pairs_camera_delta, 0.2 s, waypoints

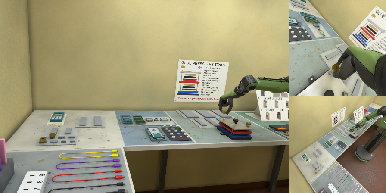R 480 89 1312, -9 97 24, -64 -24 73, 12, tips 15 28 124, 15 65 125, 7 45 65, -10 42 57. Base. Camera 478, 7 -97 -23

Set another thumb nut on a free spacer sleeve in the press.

position x=+2 y=+13 z=+2 rotation rx=+0.3 ry=-3.0 rz=-0.7 grip=-12 thumb thumb_x=+0 thumb_y=+7 thumb_z=-2 index index_x=+1 index_y=-7 index_z=-1 middle middle_x=+0 middle_y=+0 middle_z=+0 ring ring_x=+0 ring_y=+0 ring_z=+0
